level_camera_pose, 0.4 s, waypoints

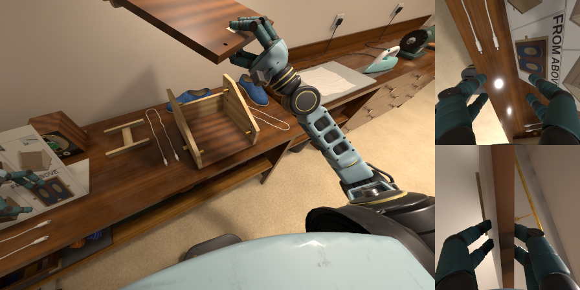R 47 92 398, -69 -56 46, 49 -83 -28, 10, tips 18 -30 129, 19 -3 129, -19 -3 129, -19 -29 129. L -572 443 138, 9 100 2, -25 0 97, 66, tips 19 41 131, 19 -41 131, -19 -42 131, -19 41 131. Base. Camera 591, 0 80 60, 100 0 0
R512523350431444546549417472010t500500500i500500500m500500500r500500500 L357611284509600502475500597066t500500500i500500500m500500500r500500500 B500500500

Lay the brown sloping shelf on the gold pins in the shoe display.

R511544349449442564539419457000t500525494i500461442m500461441r500543483 L349616280500600500467500594066r500499500
